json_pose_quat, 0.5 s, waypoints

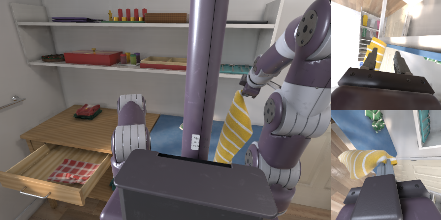R 421 -172 1289, 77 3 -64, 62 -27 74, 5. L 397 94 806, 38 -86 -34, 92 40 1, 47. Base. Camera -353 -7 1537, 88 20 -42, 23 -97 1
{"right": {"position": [0.421, -0.172, 1.289], "rotation": [0.245, 0.718, 0.552, 0.347], "gripper": 0.005}, "left": {"position": [0.397, 0.094, 0.806], "rotation": [0.484, 0.449, 0.683, -0.312], "gripper": 0.047}, "base": [0.000, 0.000, 0.000]}

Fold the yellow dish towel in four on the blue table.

{"right": {"position": [0.418, -0.160, 1.296], "rotation": [0.190, 0.773, 0.471, 0.381], "gripper": 0.003}, "left": {"position": [0.377, 0.093, 0.804], "rotation": [0.512, 0.405, 0.704, -0.281]}}
